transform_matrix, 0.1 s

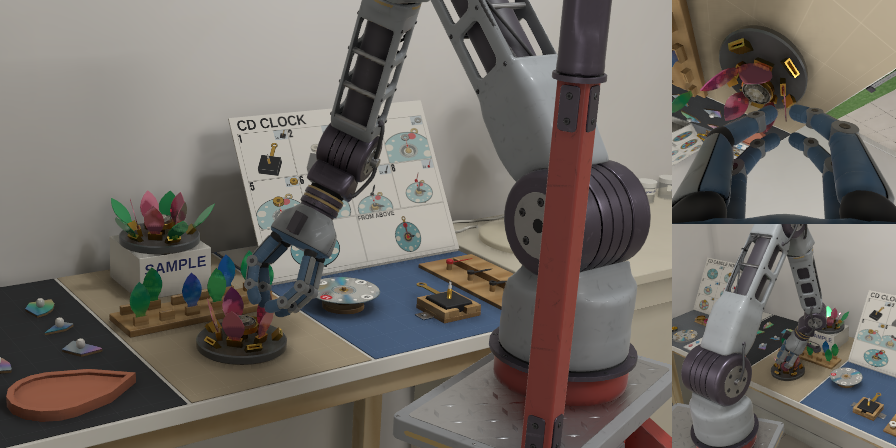R 722 -7 908, 15 52 -84, -97 -11 -24, 12, tips 18 -14 146, 18 14 146, -18 13 146, -18 -13 146. Base. Camera -247 1167 1516, 56 -77 -30, -80 -60 4
matrix: 0.214 -0.965 0.152 0.722 -0.846 -0.105 0.522 -0.007 -0.488 -0.240 -0.839 0.908; gripper: 0.012; thumb: 0.018 -0.014 0.146; index: 0.018 0.014 0.146; middle: -0.018 0.013 0.146; ring: -0.018 -0.013 0.146
base: 0.000 0.000 0.000

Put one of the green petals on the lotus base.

matrix: 0.181 -0.972 0.151 0.727 -0.852 -0.078 0.518 -0.028 -0.491 -0.222 -0.842 0.932; gripper: 0.013; thumb: 0.018 -0.014 0.147; middle: -0.018 0.014 0.146
